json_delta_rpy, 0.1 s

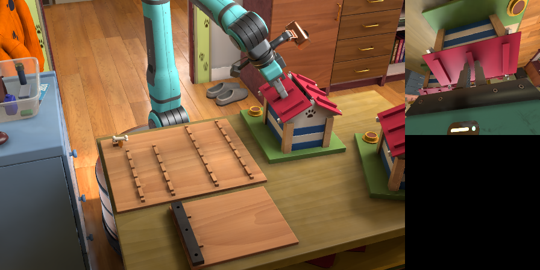R 575 134 171, 12 48 -87, -97 25 0, 11. Camera 1525 -630 839, -73 39 -56, 47 88 -1

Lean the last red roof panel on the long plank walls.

{"arm": {"position": {"x": -0.3, "y": -0.3, "z": -0.1}, "grip": 0.24}}
